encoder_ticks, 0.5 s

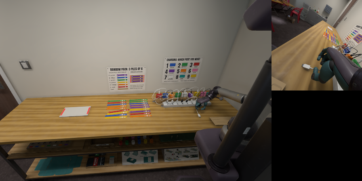R joints 56 93 77 71 140 -80 93, 528 -59 55, -17 16 -97, -8 98 17, 15, tips 17 26 107, 17 68 108, 6 43 74, -10 40 66, -22 39 60. Torso joints 723. Base. Camera -380 531 823, 85 0 -52, 0 -100 0
2684,3110,2923,2853,3637,1134,3100,15,17,26,107,17,68,108,6,43,74,-10,40,66,-22,39,60,723,0,0,2048

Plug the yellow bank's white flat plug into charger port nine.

2767,3192,2921,2920,3600,1211,2976,15,17,25,106,18,69,108,6,43,74,-10,40,65,-21,39,59,723,0,0,2048
